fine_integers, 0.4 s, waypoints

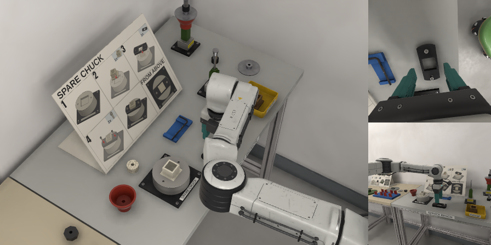R 690 -465 58, 0 0 -100, -88 48 0, 64. Base. Camera 725 520 1320, 4 -64 -77, -100 -7 0
69019,-46518,5799,16081,-26972,-22,6417,0,0,0

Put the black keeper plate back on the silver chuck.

69052,-46555,1283,16072,-26974,-17,6417,-8,6,0
